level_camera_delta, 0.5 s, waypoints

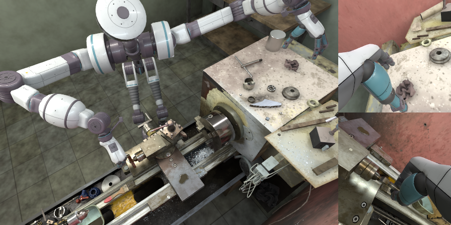R -320 979 376, -12 99 -9, 54 -1 -84, 0, tips 19 52 152, 25 64 155, 9 56 78. L 552 653 766, 0 100 0, -81 0 59, 109, tips 22 7 153, 30 -123 155, 6 -123 154. Camera 1342, -6 82 57, 100 8 0

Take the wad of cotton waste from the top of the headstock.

R511494482500500499500t506528487i506470485m500500500 L500500500500500500501t500500500i500500500m500499500
